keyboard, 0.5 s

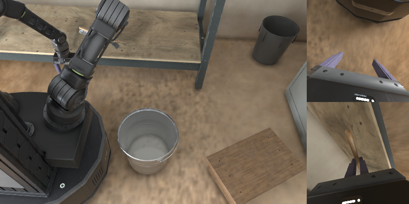R -271 852 1105, -18 59 78, -32 72 -62, 13. L -457 1007 961, 0 100 0, -100 0 6, 110. Camera 1219, 1 80 60, 100 -2 0

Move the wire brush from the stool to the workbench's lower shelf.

R> a5 f20 w9 i17 q11 l5 x13
